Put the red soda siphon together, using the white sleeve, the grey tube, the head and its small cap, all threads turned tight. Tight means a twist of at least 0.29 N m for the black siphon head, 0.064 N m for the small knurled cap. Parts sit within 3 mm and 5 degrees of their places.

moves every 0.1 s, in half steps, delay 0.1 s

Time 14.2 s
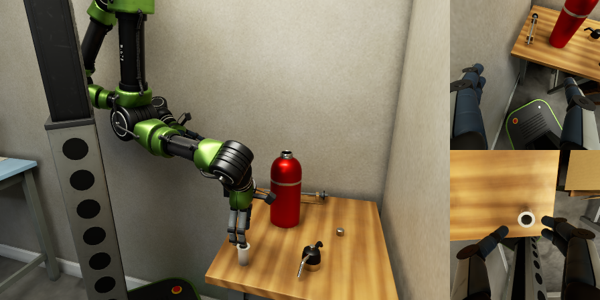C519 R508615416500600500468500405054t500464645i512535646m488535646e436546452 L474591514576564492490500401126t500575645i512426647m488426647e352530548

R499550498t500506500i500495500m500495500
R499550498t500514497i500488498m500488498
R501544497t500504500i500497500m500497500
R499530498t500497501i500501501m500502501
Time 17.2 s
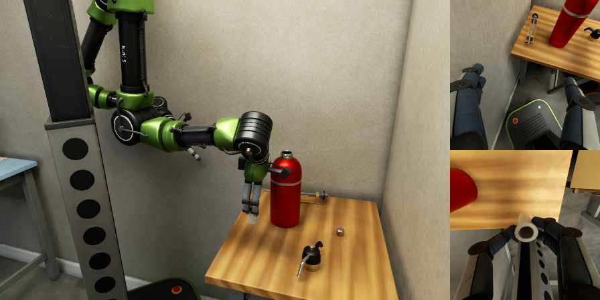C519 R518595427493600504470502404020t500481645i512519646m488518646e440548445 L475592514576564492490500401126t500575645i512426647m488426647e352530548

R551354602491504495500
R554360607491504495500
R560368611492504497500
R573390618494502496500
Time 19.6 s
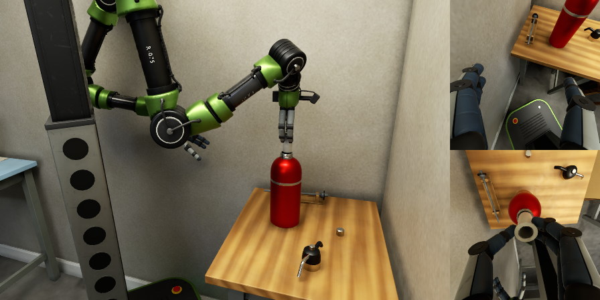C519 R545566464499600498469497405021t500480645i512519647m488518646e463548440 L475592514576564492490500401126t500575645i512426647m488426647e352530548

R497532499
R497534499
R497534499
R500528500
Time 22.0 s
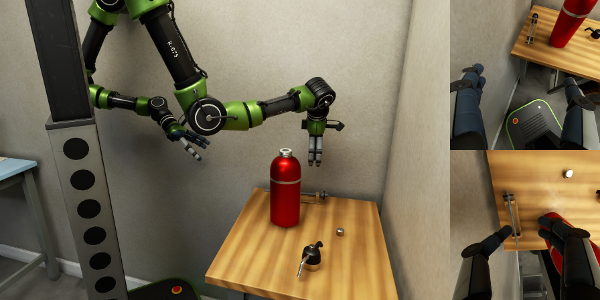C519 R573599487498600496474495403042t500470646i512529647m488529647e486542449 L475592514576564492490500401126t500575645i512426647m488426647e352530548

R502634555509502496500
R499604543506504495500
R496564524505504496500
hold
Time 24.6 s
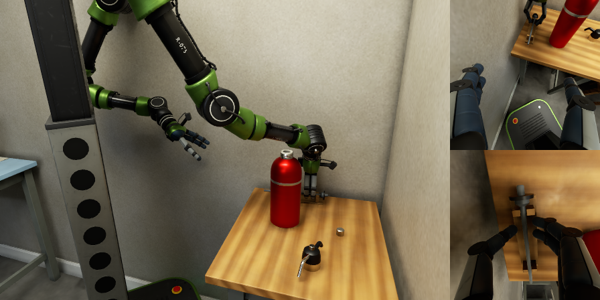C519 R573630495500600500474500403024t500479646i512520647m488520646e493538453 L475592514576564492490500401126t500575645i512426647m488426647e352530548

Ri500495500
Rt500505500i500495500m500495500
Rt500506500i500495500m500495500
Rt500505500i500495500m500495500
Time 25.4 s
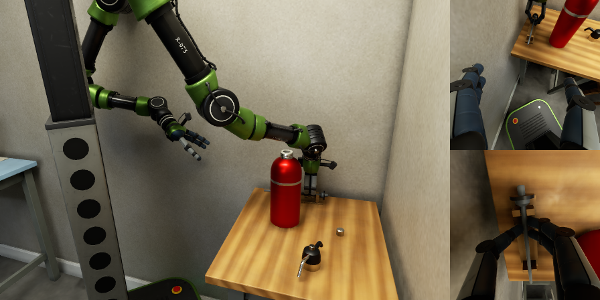C519 R573630495500600500474500403005t500489646i512511647m488511647e493538453 L475592514576564492490500401126t500575645i512426647m488426647e352530548

Rt500507496i500494497m500495497
Rt500512493i500491495m500491495
Rt500513494i500490496m500490496
Ri500490496
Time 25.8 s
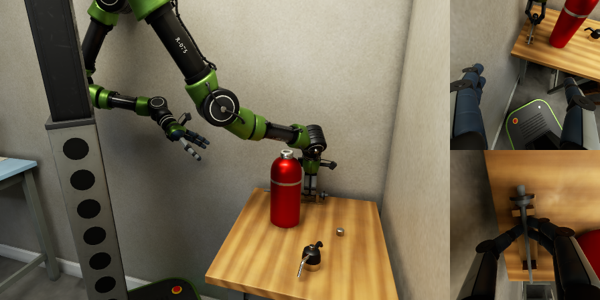C519 R573630495500600500474500403003t500491645i512511646m488511646e493538453 L475592514576564492490500401126t500575645i512426647m488426647e352530548

hold
hold
R497472499502498499500
R496444497503496496500
R493408495507488488500
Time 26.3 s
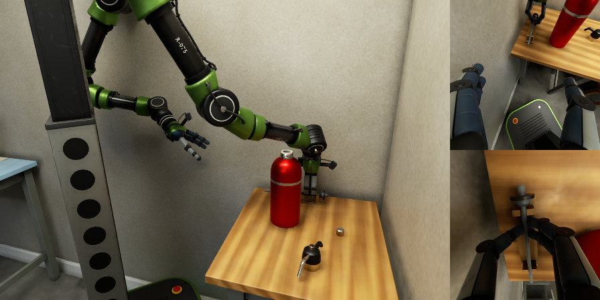C519 R573629495500600500474500403003t500491645i512511646m488511646e493539452 L475592514576564492490500401126t500575645i512426647m488426647e352530548

R485386492514478478500
R477370489522464463500
R470362488526456452500
R466358490528452444500
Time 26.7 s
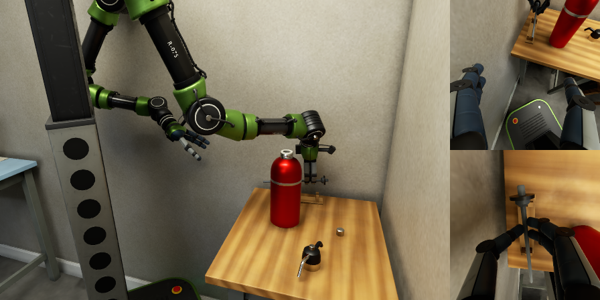C519 R571611494513599509488511401003t500491645i512511646m488511646e478545446 L475592514576564492490500401126t500575645i512426647m488426647e352530548

R463358491530452439500
R461360492529454435500
R459362493530456432500
R456362492529458431500
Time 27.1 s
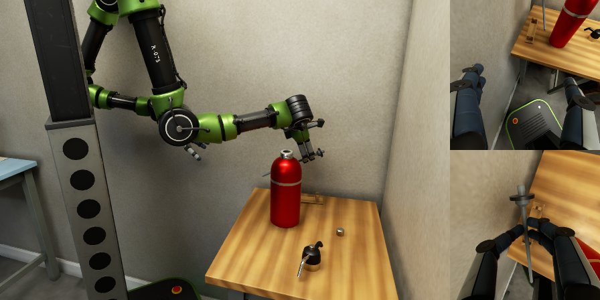C519 R566588493539587530519524405003t500491645i512511646m488511646e461548441 L475592514576564492490500401126t500575645i512426647m488426647e352530548

R454364491530460430500
R451364490530462428500
R451366490530462428500
R449368491531464427500
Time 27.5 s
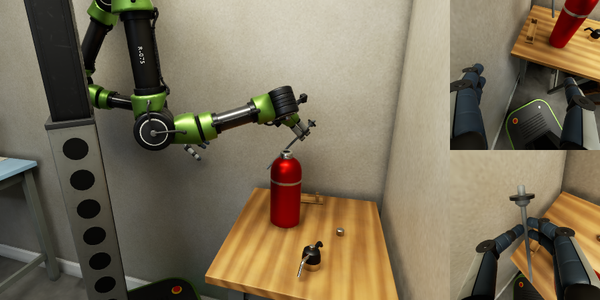C519 R559566492559561553548525416003t500491645i512511646m488511646e449549439 L475592514576564492490500401126t500575645i512426647m488426647e352530548

R448368489531464427500
R448370489531464427500
R450372489532466429500
R457390490528470438500
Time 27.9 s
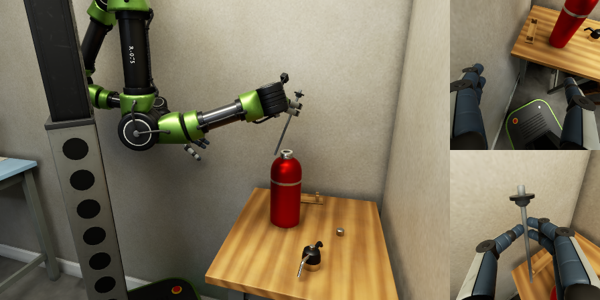C519 R552548492564531570569516429003t500491645i512511646m488511646e444548439 L475591514576564492490500401126t500575645i512426647m488426647e352530548

R465412492522476449500
R478442495515484466500
hold
hold
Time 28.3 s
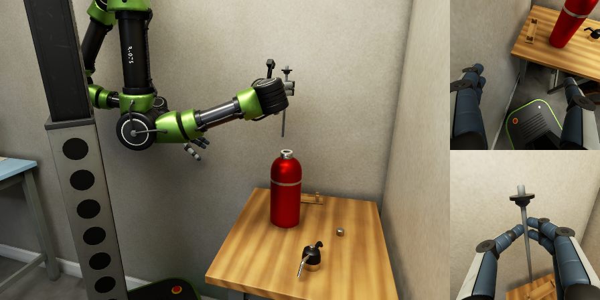C519 R546532491558503581581501441003t500491645i512511646m488511646e444548439 L475591514576564492490500401126t500575645i512426647m488426647e352530548

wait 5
R500500500
hold
hold
R498500501 B498497500
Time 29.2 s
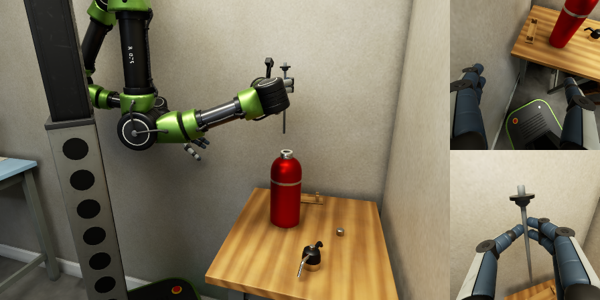C519 R546530491557500582582500443003t500491645i512511646m488511646e444548439 L475592514576564492490500401126t500575645i512426647m488426647e352530548

B492487501
Rt500511495m500489495 B484472503
B477460505
B473452505
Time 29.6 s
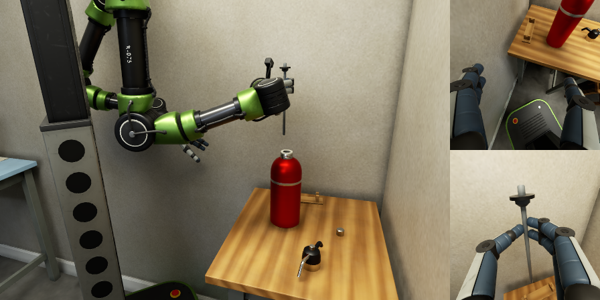C519 R545530483557500582582500443003t500491645i512511646m488510646e443548429 L473592505576564492490500400126t500575645i512426647m488426647e351530537

B471451505
B474455504
B480466504
B488480502
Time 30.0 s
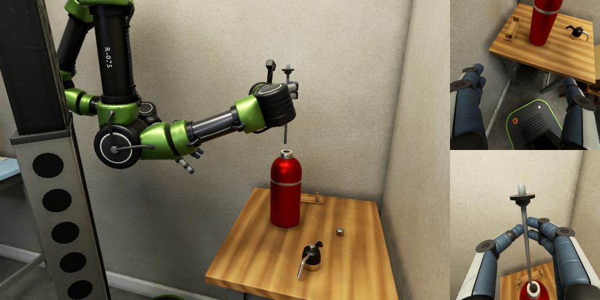C519 R542530459556499583583500444003t500491645i512511646m488510646e442548408 L470591482576564494492501400126t500575645i512426647m488426647e348530515

hold
hold
hold
hold
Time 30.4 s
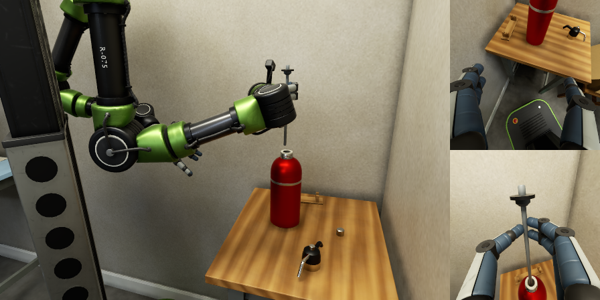C519 R542530461555500583583500445003t500491645i512511646m488510646e441548406 L470592482576564494492500400126t500575645i512426647m488426647e347530512

hold
hold
hold
hold
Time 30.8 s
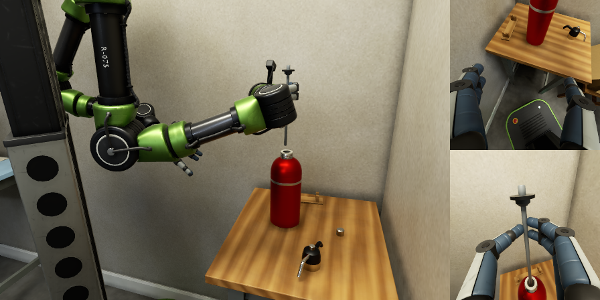C519 R542530460556499583583500444003t500491645i512511646m488510646e442548406 L470591482576564494492501400126t500575645i512426647m488426647e347530513

hold
hold
hold
hold
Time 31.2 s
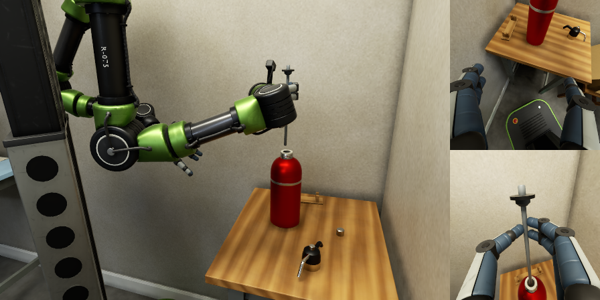C519 R542530460555500583583500445003t500491645i512511646m488510646e442548406 L470592482576564494492500400126t500575645i512426647m488426647e347530513

hold
R502508504
R504516509499500498500
R506524513
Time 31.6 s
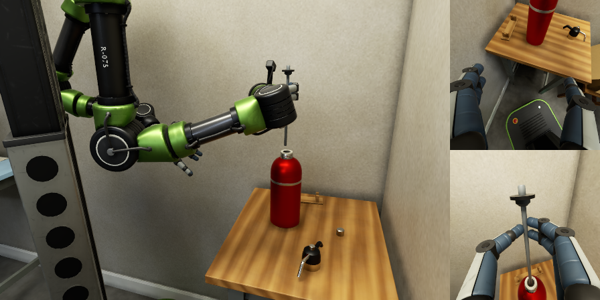C519 R542531460555499583583500445003t500491645i512511646m488510646e442548406 L470591482576564494492500400126t500575645i512426647m488426647e347530513

R505526511
R503530507
R502532504t500510496i500489495m500490496
R500546500
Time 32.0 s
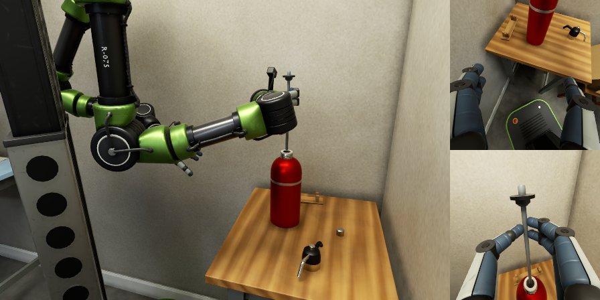C519 R543536462555499583583499444003t500491645i512511646m488510646e442548406 L470592482576564494492500400126t500575645i512426647m488426647e347530513

R497562499
R497582499
R498594501
R500604500
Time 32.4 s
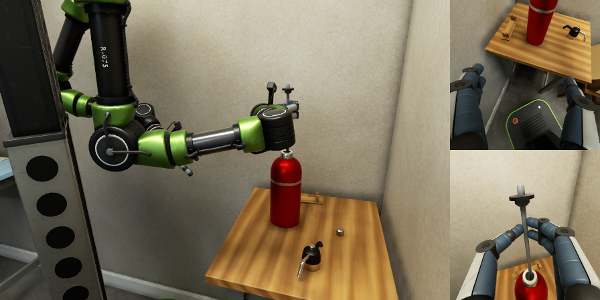C519 R543547462555499583583499445003t500490645i512510646m488510646e441548406 L470591482576564494492500400126t500575645i512426647m488426647e347530513

R500606500
R499604498
R497596499
R497580499
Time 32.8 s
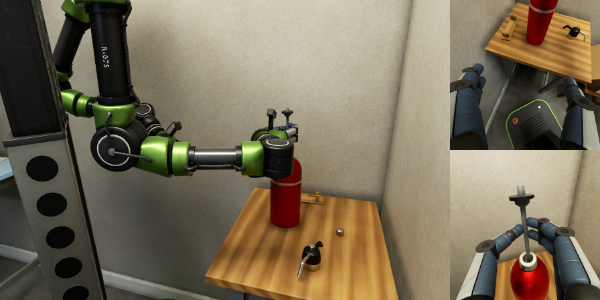C519 R543562462555499583583499445003t500490645i512510646m488510646e442548406 L470591482576564494492500400126t500575645i512426647m488426647e347530513

R498560501
R500536500
hold
hold
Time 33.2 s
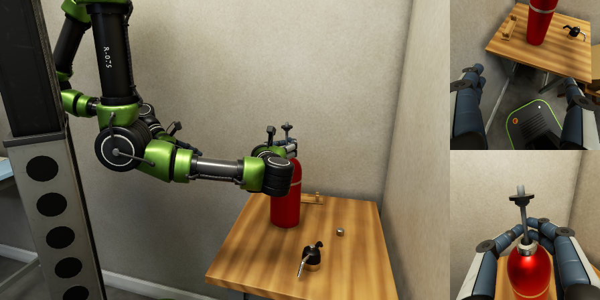C519 R543572462555499583583499445003t500490645i512510646m488510646e444548406 L470592482576564494492500400126t500575645i512426647m488426647e347530513

hold
hold
Rt500508497i500492497m500492497
Rt500503499i500497499m500497499
Rt500499500i500501500m500501500
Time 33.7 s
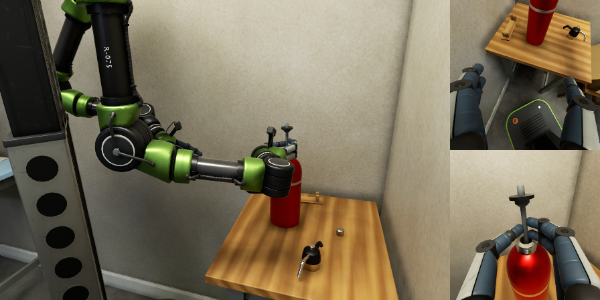C519 R543572462555499583583499445003t500490646i512510646m488510646e444548406 L470592482576564494492500400126t500575645i512426647m488426647e347530513

Rt500498500i500502500m500502500
Rt500497500i500503500m500503500
hold
hold
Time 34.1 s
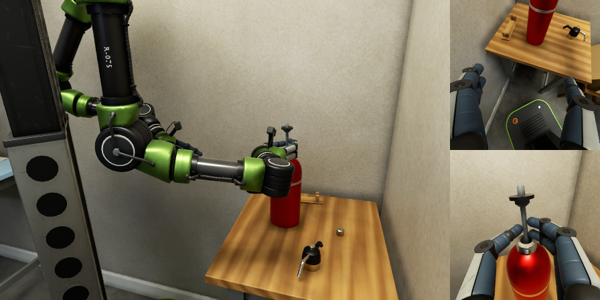C519 R543572462555499583583499445008t500487646i512513646m488513646e444548406 L470592482576564494492500400126t500575645i512426647m488426647e347530513

Rt500499500m500499500
Rm500499500
Ri500499500
hold
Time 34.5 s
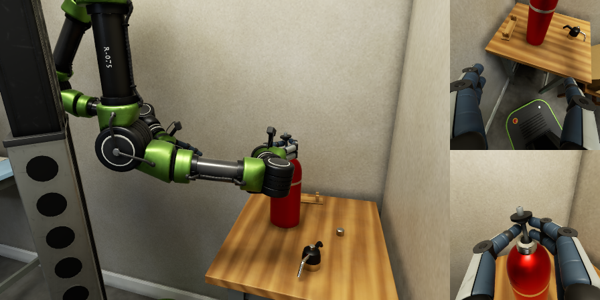C519 R543572462555499583583499445010t500486646i512513646m488513646e444548406 L470592482576564494492500400126t500575645i512426647m488426647e347530513

hold
R497500499t500492500i500508500m500508500 L518504496498504496500t500498501i500502501m500502501
R496500497t500483499i500516500m500517500 L540510492498508492500t500489504i500508503m500508503
Rt500476499i500522500m500522500 L577518485498514486500t500496501i500502501m500502501
R497500493t500477500i500524500m500524500 L607526482496518482500t500489503i500508502m500508502
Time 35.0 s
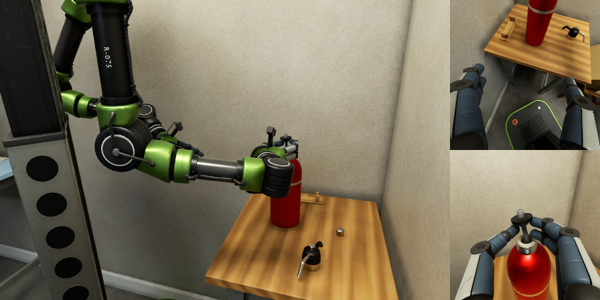C519 R543572462555499583583499445022t500479646i512519646m488518646e444548406 L472592481577563492490500400126t500573647i512428647m488428647e349532512

R487500477m500517500 L631530477493524477500t500482503i500514503m500514503
R475502457498500501500t500492500 L644532477492526475500t500503497i500499498m500499498
R471512427489500514500 L648532475491528473500t500502499i500499499m500499499
R476526405477500531500m500502500 L649532477491530473500t500513496i500491497m500491497
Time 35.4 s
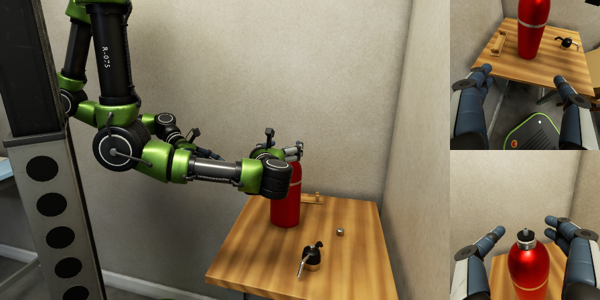C519 R541572459555500583583499445067t500457646i512541647m488541646e442548406 L491597478582554482479499402103t500558650i512439650m488439650e366541507

R493546394462504550500 L644532477492530475500
R513560394449510565500 L636528479493528477500
R526568398440516573500 L614522483495522480500
R534572404435522578500 L585516488496516487500
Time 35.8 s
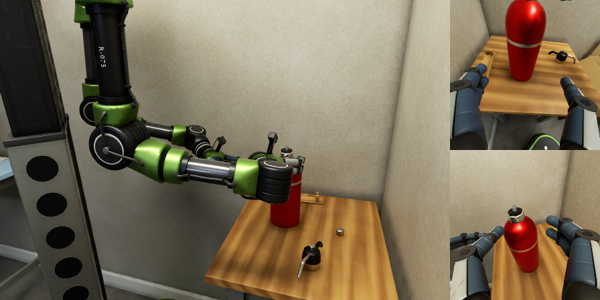C519 R540580442553531579581509442069t500456645i512542646m488542646e443548408 L517602473585539464462499408123t500571646i512430647m488430647e399549506

R533572407435528576500 L550510494498510492500
R530572410434530574500
R530574415433532572500
R530578419433534572500
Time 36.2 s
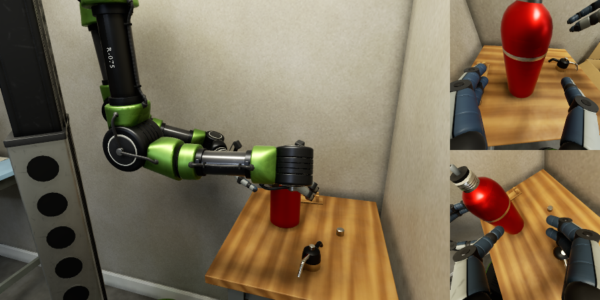C519 R545591429542570557568517429069t500456645i512542646m488543646e450549406 L526604472585534459456500410124t500571646i512430647m488430647e408549506

R533586426434538570500
R532590433436542564500
R527584449444538554500
R518568464457532541500
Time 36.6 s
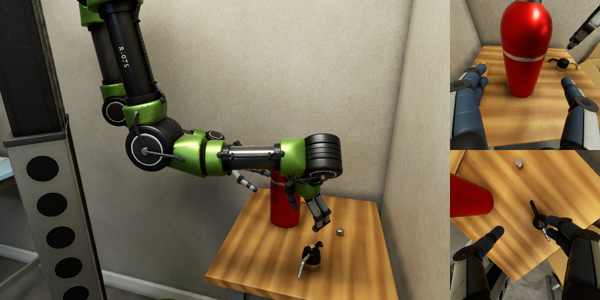C519 R549606415517596521546511412069t500456645i512542646m488543646e463548404 L526604472584534459456500410124t500571646i512430647m488430647e408549506

R508542480474520524500
R502520490
R498506496495504503500
hold
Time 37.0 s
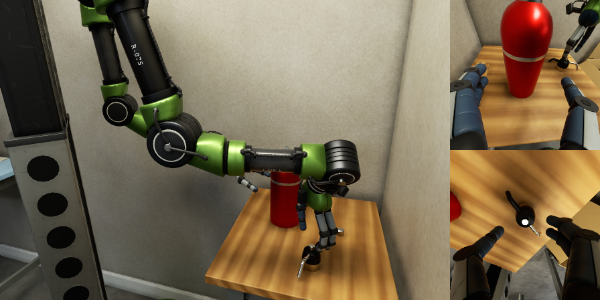C519 R551615410500600501532501405069t500456645i512542646m488543646e472546403 L526604472584534459456500410124t500571646i512430647m488430647e408549506

hold
hold
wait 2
L497498504
hold
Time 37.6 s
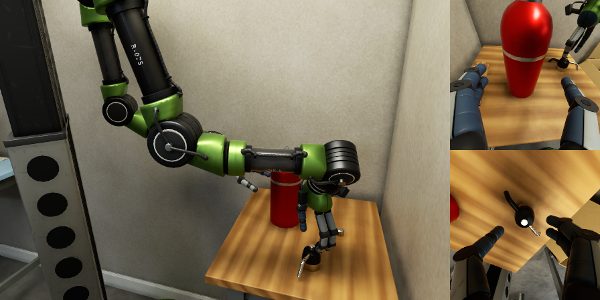C519 R552615410500600500532500405069t500456645i512542646m488543646e472546403 L526604472584534459456500410124t500571646i512430647m488430647e408549506

hold
hold
hold
R498516501t500505500i500495500m500495500 L512506492t500496500i500504500m500504500
R496534502 L530512483
